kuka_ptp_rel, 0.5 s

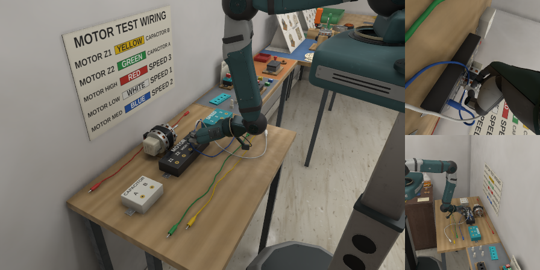R joints -27 91 107 -88 -74, 499 193 914, 88 -20 -43, 22 98 0, 0, tips 17 35 106, 19 57 108, 7 45 62. Torso joints 925. Camera -113 794 1492, 57 -60 -56, -72 -69 0

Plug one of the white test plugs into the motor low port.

PTP_REL {A1 -0.05, A2 0.20, A3 -0.16, A4 -0.75, A5 -0.91}
GRIP(0.0)
